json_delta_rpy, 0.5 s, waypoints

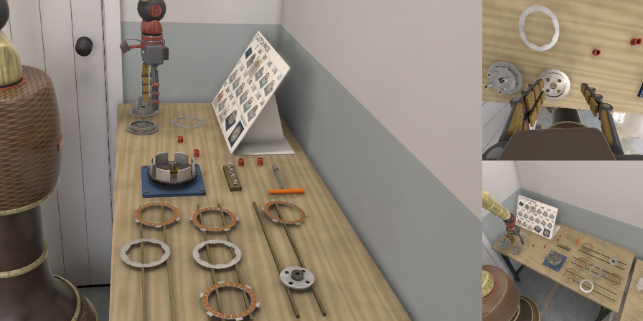R 458 131 926, 0 -2 -100, 25 -97 2, 75. Base. Camera 556 -1539 1544, 10 89 -44, 99 -8 6

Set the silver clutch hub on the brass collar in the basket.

{"arm": {"position": {"x": -33.5, "y": 163.5, "z": -19.7}, "rotation": {"roll": 0.9, "pitch": 0.2, "yaw": 13.2}}}
